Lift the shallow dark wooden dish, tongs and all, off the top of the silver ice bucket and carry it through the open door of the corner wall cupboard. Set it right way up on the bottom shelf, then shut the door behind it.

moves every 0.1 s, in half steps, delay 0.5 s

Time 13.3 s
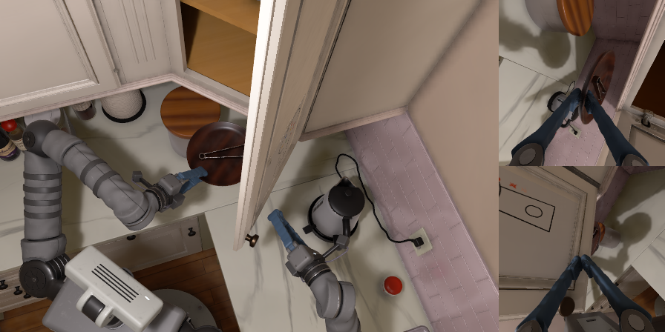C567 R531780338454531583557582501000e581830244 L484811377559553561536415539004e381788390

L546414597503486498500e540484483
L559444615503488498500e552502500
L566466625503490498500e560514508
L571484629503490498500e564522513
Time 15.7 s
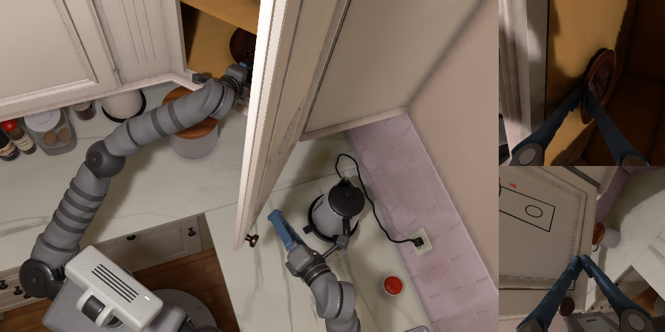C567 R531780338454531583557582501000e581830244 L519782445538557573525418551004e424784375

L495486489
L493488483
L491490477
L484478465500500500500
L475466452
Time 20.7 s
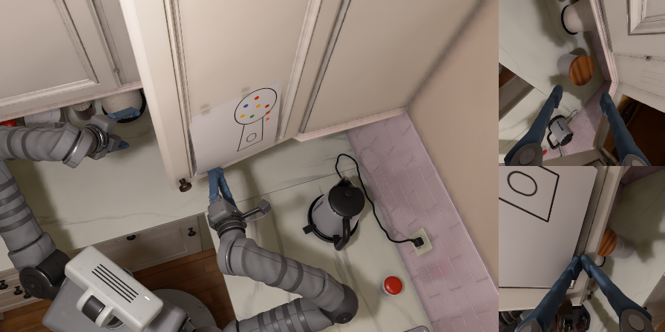C567 R494781367477531592555582486000e573807291 L436784398529577558534436568080e347777374

R501502628502524499500e438464548
R508502613502520499500e448460528
R515500595503518500500e457466519
R516500577501514502500e466476518
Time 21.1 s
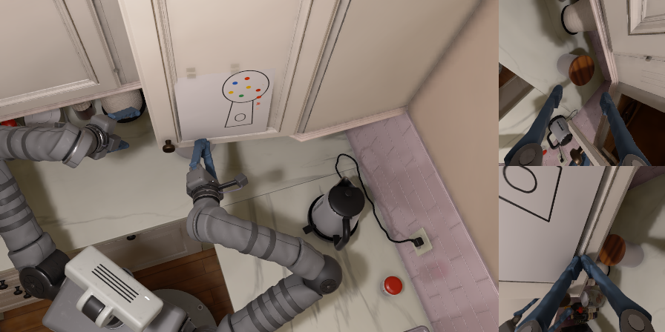C567 R485781390492531595552582477000e562797307 L436784398529577558534436568080e347777374

R518500559501512502500e475484513
R516502545500508500500e481486509
R513500535500506500500e485486503
R510500527500504500500e487488502
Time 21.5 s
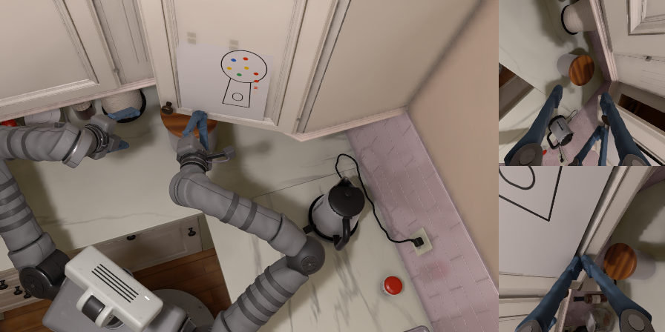C567 R483781410505531595549582471000e551791316 L436784398529577558534436568080e347777374

R509500526500504500500
R506500518500504500500
R505500511
hold
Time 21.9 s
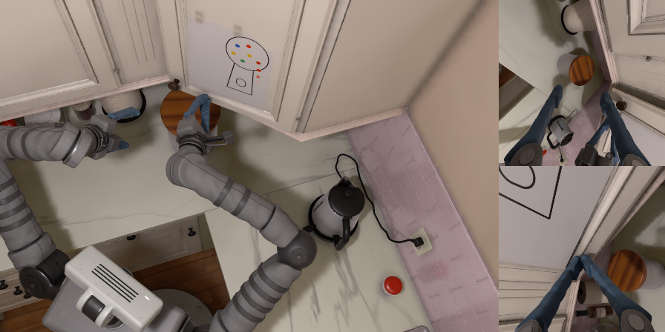C567 R486781421511531594546582467000e546787318 L436784398529577558534436568080e347777374

hold
hold
R497494485
R494488465500500500540
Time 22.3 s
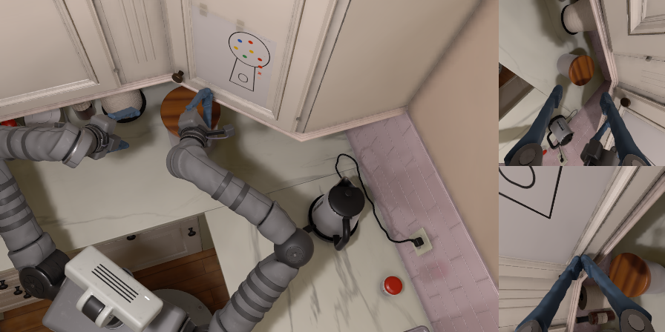C567 R487781425514531594546582466000e544786319 L436784398529577558534436568080e347777374

R490478435500500500540
R487470411500500500540
R485466395500500500540
R484466393500500500540
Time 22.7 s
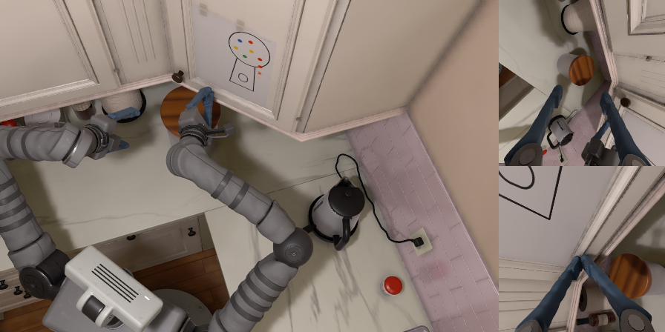C567 R487781426514531594545582466000e543786319 L436784398529577557534436568080e347777374

R487472411500500500540
R489478434
R493488460
hold
